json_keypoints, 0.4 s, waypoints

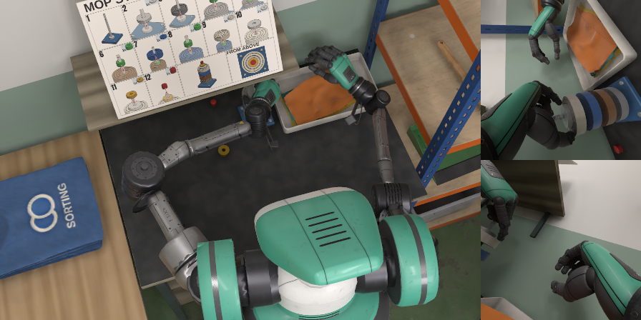R 710 -119 134, 62 71 -34, 27 21 94, 20, tips 15 29 124, 21 64 125, 4 65 125, -12 64 122, -28 67 109. L 629 55 155, 65 39 -65, -52 85 0, 37, tips 15 -10 124, 15 -81 126, 6 -44 71, -10 -41 61, -22 -40 55. Base. Camera -278 143 1709, 41 -1 -91, -12 -99 -4
{"right": {"points": [636.2, -204.5, 174.6, 704.7, -123.3, 115.2, 715.5, -114.8, 152.9], "thumb": [14.9, 29.2, 124.4], "index": [21.2, 64.1, 125.3], "middle": [4.1, 64.6, 125.1], "ring": [-12.2, 64.3, 121.6], "little": [-27.7, 67.2, 109.2]}, "left": {"points": [551.1, 7.6, 232.7, 614.2, 79.1, 154.5, 643.9, 30.2, 154.7], "thumb": [14.8, -10.0, 124.2], "index": [14.6, -81.0, 125.7], "middle": [6.3, -43.5, 70.7], "ring": [-9.7, -40.8, 60.6], "little": [-21.9, -40.3, 55.3]}, "base": [0.0, 0.0, 0.000]}

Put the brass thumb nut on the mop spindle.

{"right": {"points": [636.4, -204.3, 174.5, 704.9, -123.1, 115.1, 715.8, -114.6, 152.9], "thumb": [14.9, 29.1, 124.8], "index": [21.3, 64.3, 125.3], "middle": [4.1, 64.7, 125.1], "ring": [-12.2, 64.5, 121.7], "little": [-27.7, 67.1, 109.2]}, "left": {"points": [549.5, 6.2, 233.3, 613.3, 76.5, 155.1, 641.6, 30.0, 155.3], "thumb": [14.6, -12.8, 124.2], "index": [14.6, -80.9, 125.0], "middle": [6.3, -43.6, 73.8], "ring": [-9.7, -39.2, 65.4], "little": [-21.4, -39.7, 59.2]}, "base": [-0.1, -0.3, 0.000]}
